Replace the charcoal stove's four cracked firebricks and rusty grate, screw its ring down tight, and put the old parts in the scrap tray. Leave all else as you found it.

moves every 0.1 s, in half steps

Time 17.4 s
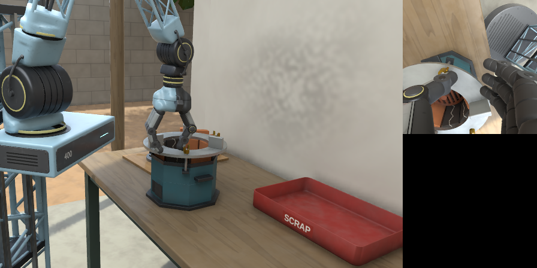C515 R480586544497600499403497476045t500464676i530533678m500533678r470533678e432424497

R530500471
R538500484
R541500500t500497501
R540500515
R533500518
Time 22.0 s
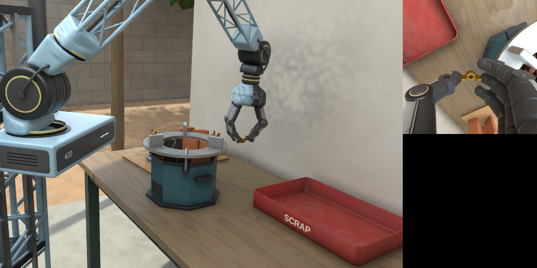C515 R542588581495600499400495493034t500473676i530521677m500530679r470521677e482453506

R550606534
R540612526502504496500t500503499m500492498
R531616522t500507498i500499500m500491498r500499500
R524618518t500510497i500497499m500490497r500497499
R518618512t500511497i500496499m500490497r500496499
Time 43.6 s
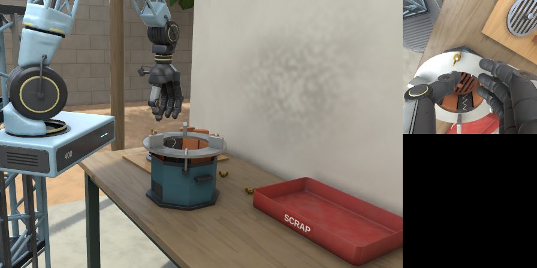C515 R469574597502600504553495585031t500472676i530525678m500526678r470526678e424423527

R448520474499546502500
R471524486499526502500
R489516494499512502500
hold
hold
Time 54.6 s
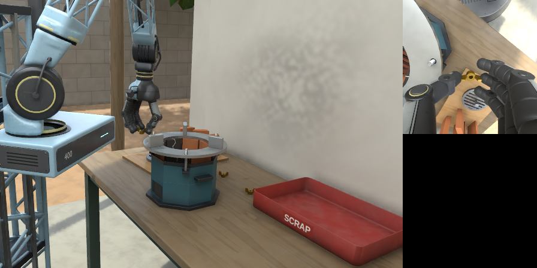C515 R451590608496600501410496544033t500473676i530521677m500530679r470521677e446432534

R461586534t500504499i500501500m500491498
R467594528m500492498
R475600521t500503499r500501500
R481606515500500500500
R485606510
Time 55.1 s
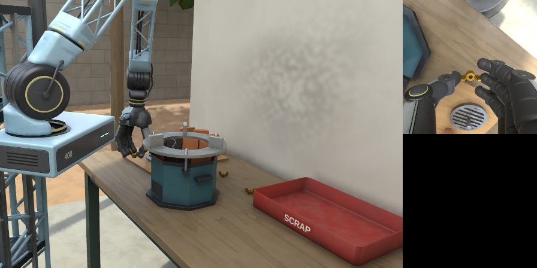C515 R442618615496600501411496544034t500472676i530522677m500529679r470522677e455445559

R490600506t500504499m500491498
R495580502t500506499i500499500m500490498r500499500
R498552499t500507498m500490497
R500532500
R501526498m500491498r500499500
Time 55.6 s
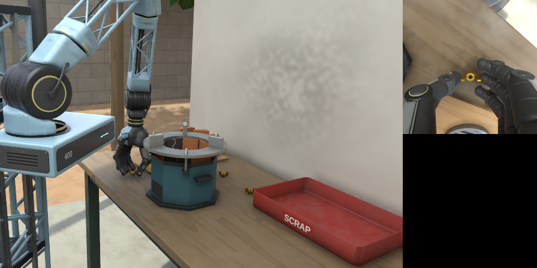C515 R441635616496600501411495544033t500472676i530521677m500529679r470521677e454456577

R500520500t500506499m500492498
Rt500505499
Rt500504499i500501500r500501500
R500502500
Rt500504499m500493498
Rt500502499m500496499
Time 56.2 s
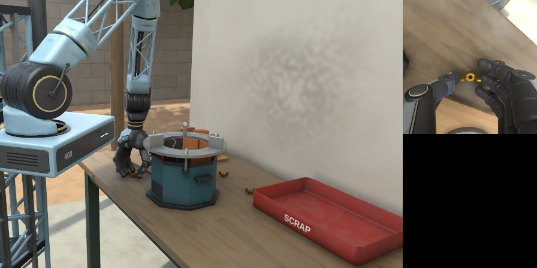C515 R441637616496600502411496544034t500471676i530522677m500529679r470522677e453458579

Rt500501500i500499500m500500501r500499500
Rt500499500i500499500m500501500r500499500
Ri500501500r500501500
Rt500498500i500502500m500501499
Rt500498500i500503500r500502500
Rt500494500i500506500m500505500r500506500
Rt500490500i500510500m500506499r500510500
Rt500490501m500504500r500509501
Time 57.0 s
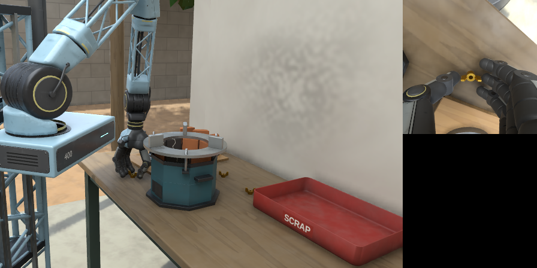C515 R441637616496600502411496544043t500468676i530527677m500534678r470527677e453458580

Rt500491501i500506501m500501500r500506501
Rt500494500m500498500
hold
Rr500501500
R500500500
Rt500499500
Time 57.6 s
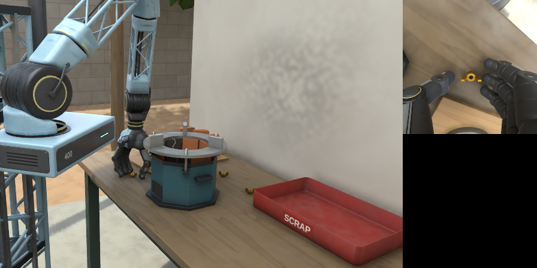C515 R442637616496600502411496544051t500460676i530533678m500534678r470533678e453458580

R500498500t500501501
R500484500t500503501
R500462500t500504500
R503432499500502500500t500504500
R507404499500504500500
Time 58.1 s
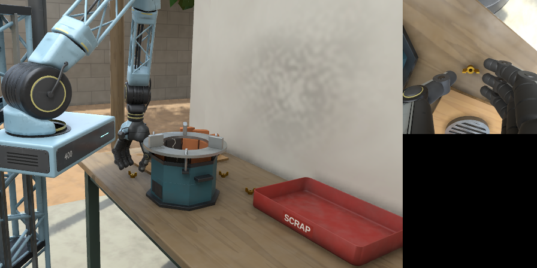C515 R442627616496600502411496545048t500463676i530533678m500534678r470533678e454453572

R513386498500506500500t500497500i500504500m500504500r500505500
R519378499498510499500t500493500i500508500m500507500r500508500
R525376500497514496500t500490500i500511500m500510500r500511500
R532378499496520495500t500492500m500508500
R547386498494528494500
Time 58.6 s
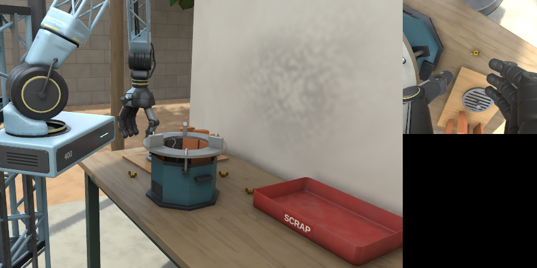C515 R448595615500600500418500557065t500455676i530544678m500544678r470544678e447436546

R565396497490538493500
R585414494488552489500
R603436490484564487500
R615454485480570487500
R619466483476574489500
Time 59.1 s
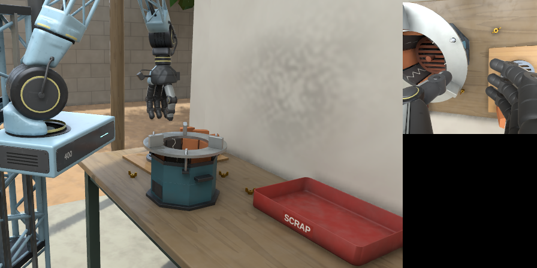C515 R473576612506599485457516589068t500454676i530544678m500545678r470545678e441431540

R607474483478568490500
R589484482481556492500
R560500485487540495500
R532516492492522498500
R514520496496508498500
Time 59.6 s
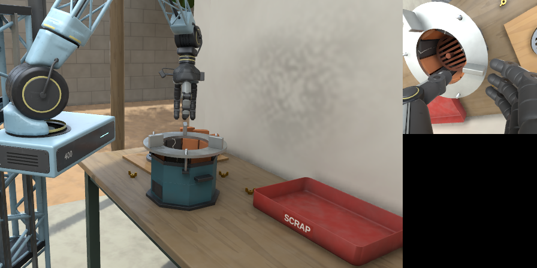C515 R490575609501596472494528596068t500454676i530544678m500545678r470545678e449437546

R503512499498502499500
hold
hold
hold
R501520498
R501540498
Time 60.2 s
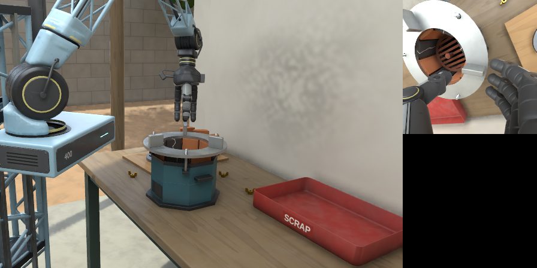C515 R490578609501596472495528596068t500454676i530544678m500545678r470545678e451438548

R500552500
R499548502
R497542501
R500534500501500498500t500502500i500498500m500498500r500498500
R501520498t500505500i500495500m500495500r500495500
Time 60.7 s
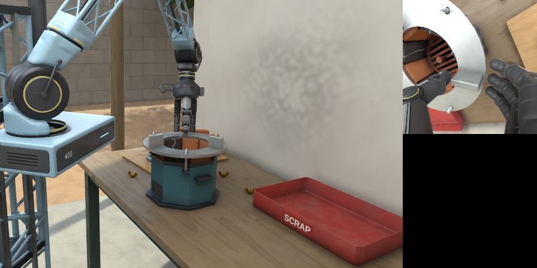C515 R490590609501596471495529596068t500454676i530544678m500545678r470545678e456443552

R500508500r500495500
R498502499t500505500i500495500m500495500r500495500
Rt500505500i500495500m500495500r500495500
Rt500505500i500495500m500495500r500495500
R501500498t500500499i500494500m500495500r500495500
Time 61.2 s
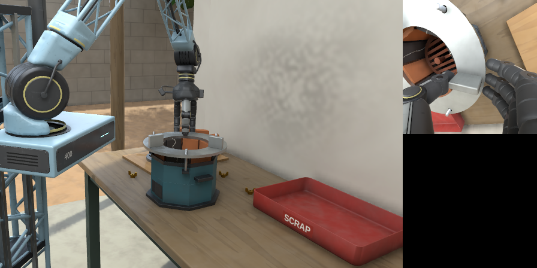C515 R490591609502596472495528596055t500460676i530537678m500538678r470537678e456443553

Rt500499500i500499500m500499500r500494500
Rt500511498i500495499m500495499r500495499
Rt500523495i500490498m500490498r500491498
Rt500531490i500485496m500485496r500487496
Rt500528491r500486496
Rt500528491i500483496m500484496r500484496
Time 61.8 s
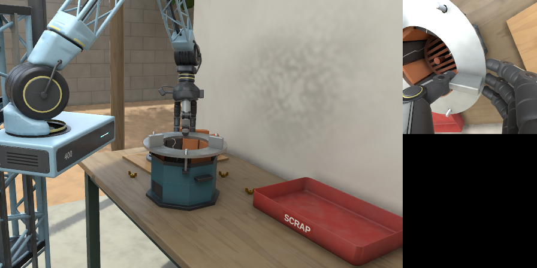C515 R490591609502596473495527596050t500463675i530536678m500536678r470536678e456443552

R499496502
R500484500502500501500
R500468496506500501500
R500450491512500499500
R499436488516500500500
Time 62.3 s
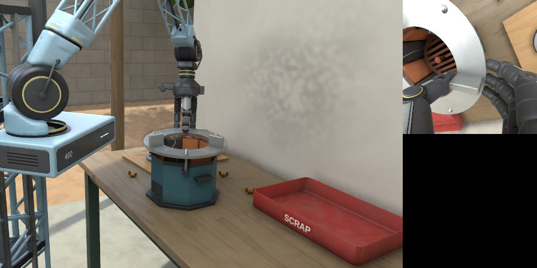C515 R490586608501598480495520598050t500463675i530536678m500536678r470536678e453439546

R499432488513500500500
R500430491506500501500
R500432496502500501500
R500432496499500502500
R501430494500500500500
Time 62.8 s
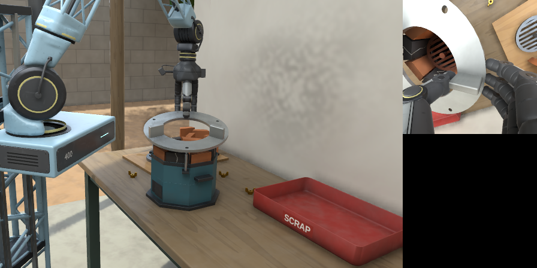C515 R490570606501600493494507600050t500462676i530536678m500536678r470536678e443430533

R499428493502500501500
R499436490504500502500
R501448489504500502500
R501470494
R499486497
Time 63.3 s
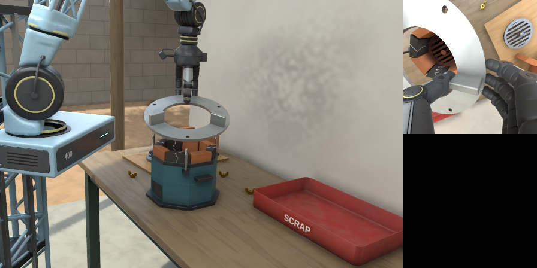C515 R490558605500600503494497600050t500462676i530536678m500536678r470536678e433425525

hold
hold
hold
hold
R499492497
R497492496
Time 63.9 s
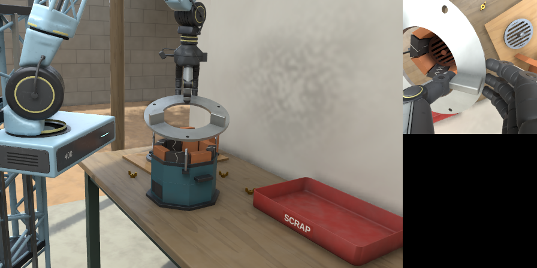C515 R490558604500600503494497600050t500462676i530536678m500536678r470536678e433425525

hold
hold
hold
R512498477491502500500
R526502453491504500500
R538508430493504501500
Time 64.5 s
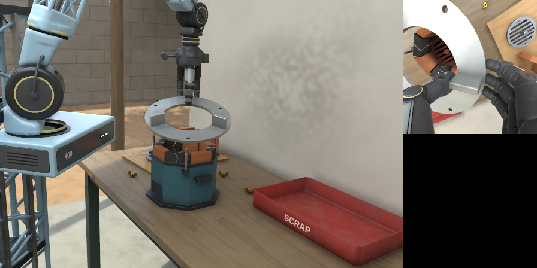C515 R493559600500600502496498600050t500462676i530536678m500536678r470536678e433425524

R544512419491504500500
R549516415487506500500
R549516415487506500500
R548516417489506499500
R547514414491506500500
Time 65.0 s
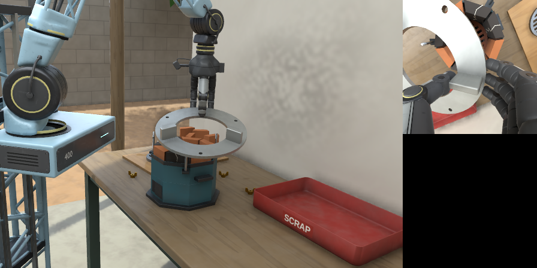C515 R506564578500600501501499600050t500462676i530536678m500536678r470536678e436425518

R549516415491506500500
R549516415491506500500
R546518416491506500500
R545520417490506501500
R546528420490506501500
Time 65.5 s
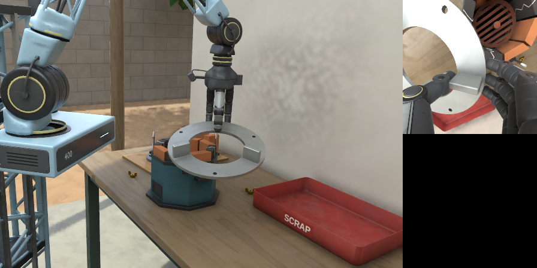C515 R519571556499600501506499600050t500462676i530536678m500536678r470536678e442427512

R544536424491506500500
R536552433
R529566447491504500500
R524578461
R518584467
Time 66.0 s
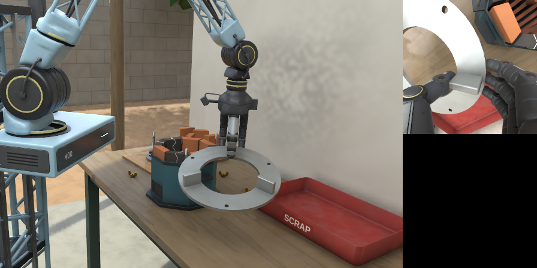C515 R528588540499600501511499599050t500462676i530536678m500536678r470536678e457434507

R513588473491502500500
R511588476
R509584484e566546520
R506578489e559544525
R502562496488500501500e546538541
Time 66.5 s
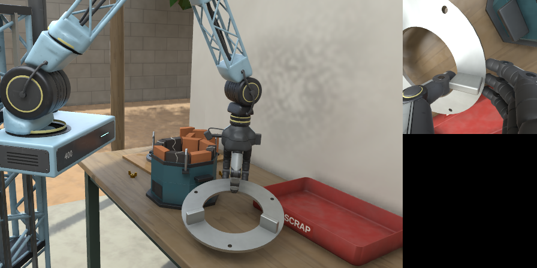C515 R532612534499600501512499599050t500462676i530536678m500536678r470536678e475446506

R498546504486500501500e533530557
R497536510484500500500e523524567
R499536511481500501500e522528576
R501542512476500503500e527536592
R501548514471500503500e530544605
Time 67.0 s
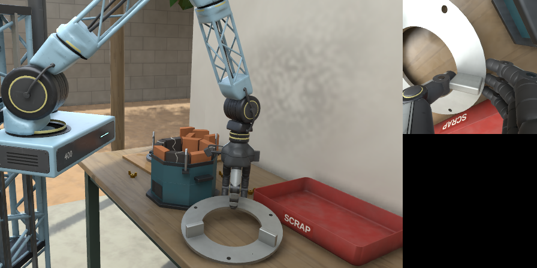C515 R532625536498600492512509599050t500463676i530536678m500536678r470536678e484454518

R498546512478500502500e524542586
R498536508e517532552
R497528501501500498500e515520510
R498522499509500496500e512510482
R499510497e506504481
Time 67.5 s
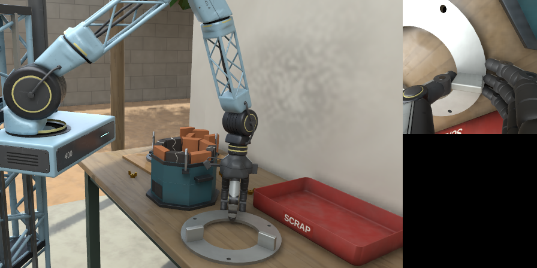C515 R532636538498599486512514598047t500465675i530535678m500536678r470535678e490462527

R498500499e500500491
R498498499500500500500e499500502
Re499500506
Re500500509
Re500502509
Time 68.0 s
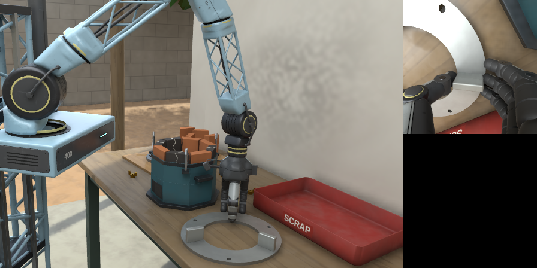C515 R532636537499599489512511599045t500465675i530533678m500534677r470533677e490462524

Re499502511
R500500500500500500500t500519494i500489497m500490498r500491498
Rt500507499i500496500m500497500r500497500
Rt500499500i500501500m500501500r500501500
hold
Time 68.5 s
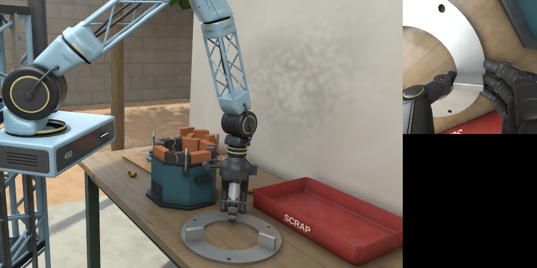C515 R532636537499600491512509599047t500464676i530533677m500534678r470532677e490462523

Ri500502500r500502500
Rt500500499i500502501m500501500
Rt500498500i500504501m500503500r500504501
Rt500493500i500509500m500508500r500509501
Rt500491500i500510500m500509500r500512501
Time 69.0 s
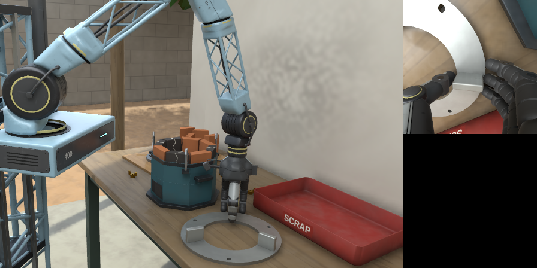C515 R532636538499599490512510599054t500461675i530538678m500538677r470537678e490462524

Rt500493500i500506500m500506500r500508500
Rr500503500
hold
Rr500499500
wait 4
R498498499
R498494499
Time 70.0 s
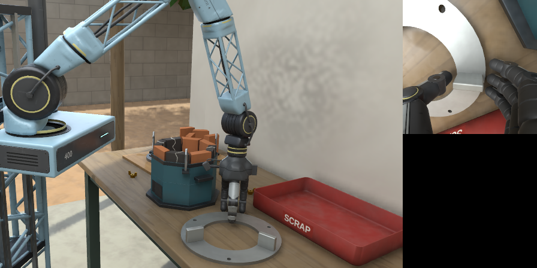C515 R532636537499599490512510599066t500454675i530543678m500543677r470544678e490462524

R500476500
R500454500m500500501
R500432500
R500416500t500501500i500498500m500499500r500498500
R494400503502500501500t500505500i500495500m500495500r500495500
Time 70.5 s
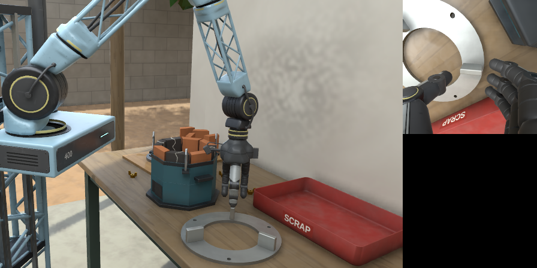C515 R532620538499599490512510599065t500454675i530543678m500543678r470543678e482453520

R485390508t500508501i500491500m500492500r500492500
R475386512504502502500t500511500i500490500m500489500r500490500
R466388516504504502500t500506500i500497500m500497500r500497500
R451396523506504501500t500501500i500499500
R435408531507504499500t500501500i500498500m500498500r500498500
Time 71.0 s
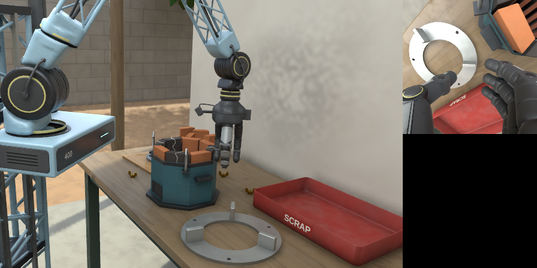C515 R524594541499600493514507599049t500463676i530535678m500535678r470536678e459435513

R420428538510504499500t500504500
R406448542512504499500t500515496i500492498m500492498r500492498
R396464544513506500500t500502500i500498500m500498500r500498500
R395474543513506500500t500505499i500496500m500497500r500497500
R404492539511506501500t500495502i500502501m500501501r500501501
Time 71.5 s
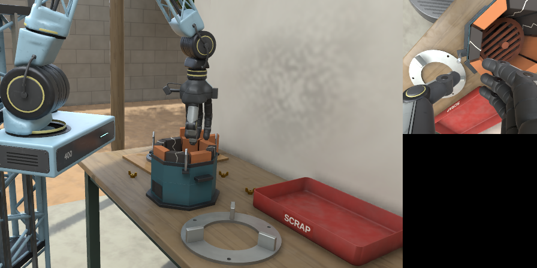C515 R497580553502600504519496598037t500470675i530530678m500530678r470531678e433424512

R421510532509504500500
R447528521506502501500
R469534511m500501500
R488526505504500502500
hold
